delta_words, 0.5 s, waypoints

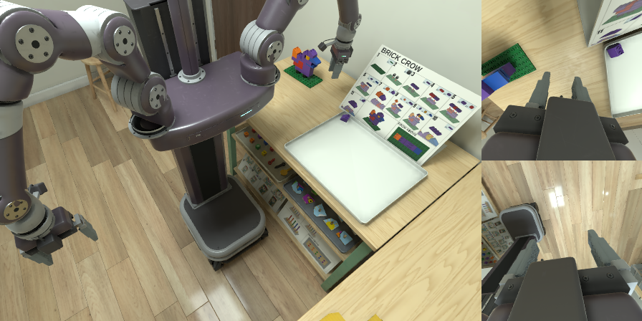R -418 629 221, 0 100 0, -83 0 -55, 94. L 396 717 1016, -1 100 0, 4 1 -100, 43. Base. Camera 866, -1 80 60, 100 2 0

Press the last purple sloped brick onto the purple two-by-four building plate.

R right 0 tipaway 0 L right 41 down 56 near 99 ccw 33 B500500500
